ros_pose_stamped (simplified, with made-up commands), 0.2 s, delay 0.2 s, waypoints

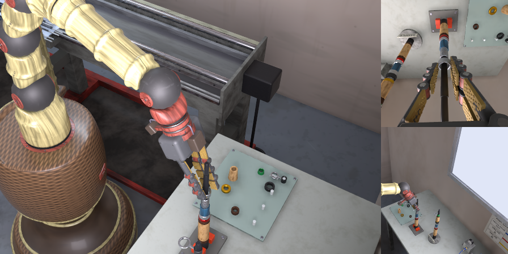R 621 -317 284, 37 -14 -92, 35 94 -1, 25. Camera 707 -913 1166, -13 65 -75, 98 20 0
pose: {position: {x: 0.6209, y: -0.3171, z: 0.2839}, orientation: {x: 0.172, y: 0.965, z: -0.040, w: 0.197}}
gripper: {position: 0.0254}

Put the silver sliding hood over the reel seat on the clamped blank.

pose: {position: {x: 0.6209, y: -0.3171, z: 0.2589}, orientation: {x: 0.170, y: 0.965, z: -0.039, w: 0.197}}
gripper: {position: 0.0179}
